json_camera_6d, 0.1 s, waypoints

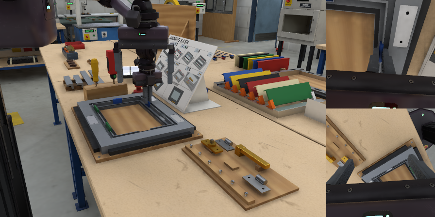R -44 -74 679, 0 93 37, -100 -3 8, 110. L -64 -35 1161, 0 93 37, 90 -16 40, 6. Base. Camera 452, 0 -93 -37
{"right": {"position": [-0.044, -0.074, 0.679], "rotation": [-0.080, 0.373, -0.924, -0.997, -0.028, 0.075], "gripper": 0.110}, "left": {"position": [-0.064, -0.035, 1.161], "rotation": [-0.430, -0.335, 0.838, 0.903, -0.158, 0.400], "gripper": 0.006}, "base": [0.000, 0.000, 0.000]}

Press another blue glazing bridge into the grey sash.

{"right": {"position": [-0.044, -0.074, 0.679], "rotation": [-0.082, 0.378, -0.922, -0.997, -0.036, 0.074], "gripper": 0.110}, "left": {"position": [-0.064, -0.037, 1.160], "rotation": [-0.430, -0.335, 0.838, 0.903, -0.154, 0.401], "gripper": 0.026}, "base": [0.000, 0.000, 0.000]}
